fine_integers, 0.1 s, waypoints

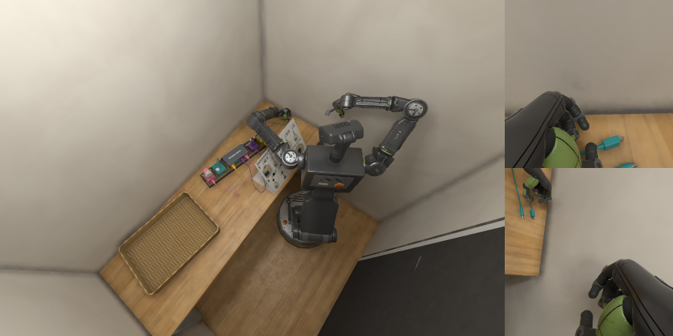R 381 -62 339, 1 -38 -93, 92 38 -14, 9, tips 17 30 106, 18 64 108, 6 44 74, -10 40 66, -22 39 60. L 571 220 39, -11 -53 -84, -97 23 -2, 10, tips 17 -29 106, 17 -65 108, 6 -43 74, -10 -40 66, -21 -39 60. Base. Camera -574 283 1449, 44 11 -89, 11 -99 -7
38105,-6193,33869,15759,24177,-4679,884,1728,2999,10609,1759,6402,10768,611,4364,7374,-956,3973,6556,-2153,3926,5959,57131,21971,3927,16397,-20911,5102,953,1736,-2948,10629,1743,-6459,10829,620,-4344,7400,-1001,-4017,6591,-2135,-3891,5964,0,0,0

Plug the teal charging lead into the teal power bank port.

38095,-6185,33867,15759,24179,-4680,896,1733,3001,10609,1729,6370,10758,570,4411,7353,-964,3999,6511,-2091,3958,5874,56868,21343,2583,16337,-20989,5192,957,1733,-2956,10627,1701,-6414,10816,616,-4354,7420,-1007,-4009,6581,-2066,-3914,5986,15,-34,-7
